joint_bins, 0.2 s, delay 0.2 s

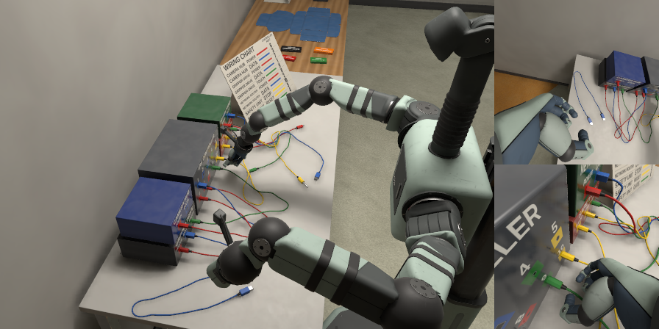R joints 98 23 40 58 40 -6 67, 674 -286 859, 52 44 -73, -5 -84 -54, 14, tips 14 20 90, 14 58 91, 5 36 62, -8 34 55. L joints 151 63 43 91 67 -42 1, 478 317 1151, -11 -84 -52, -64 -35 69, 15, tips 14 -20 90, 14 -58 92, 5 -36 63, -8 -34 55. Torso joints 762. Base. Camera 313 839 1867, 18 -74 -65, -97 -23 -1

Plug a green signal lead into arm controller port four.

147 135 122 154 133 138 117 47 128 128 128 128 128 128 128 128 128 128 128 128 128 128 128 128 128 128 128 45 128 128 128 128 128 128 128 128 128 128 128 128 128 128 128 128
